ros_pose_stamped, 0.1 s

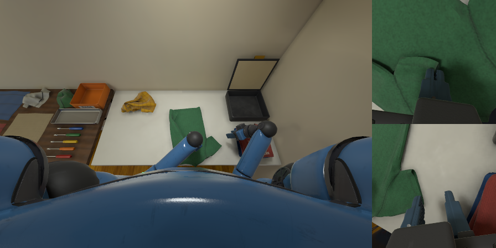R 377 -270 105, 26 36 -90, 53 -83 -18, 33. L 336 -42 40, 21 -1 -98, -76 -63 -16, 2. Base. Head 0 63. Camera 94 0 796, 45 0 -89, 0 -100 0
right_pose: {position: {x: 0.3772, y: -0.2698, z: 0.1055}, orientation: {x: -0.940, y: -0.254, z: -0.177, w: 0.141}}
right_gripper: {position: 0.0335}
left_pose: {position: {x: 0.3359, y: -0.0417, z: 0.0403}, orientation: {x: -0.899, y: 0.426, z: -0.096, w: 0.041}}
left_gripper: {position: 0.0024}
base: {forward: 0.0000, left: 0.0000, turn_left: 0.000}
head: {pan: 0.003, tilt: 1.098}

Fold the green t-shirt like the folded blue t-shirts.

right_pose: {position: {x: 0.3772, y: -0.2697, z: 0.1055}, orientation: {x: -0.940, y: -0.254, z: -0.177, w: 0.141}}
left_pose: {position: {x: 0.3358, y: -0.0419, z: 0.0404}, orientation: {x: -0.899, y: 0.426, z: -0.097, w: 0.041}}
left_gripper: {position: 0.0000}
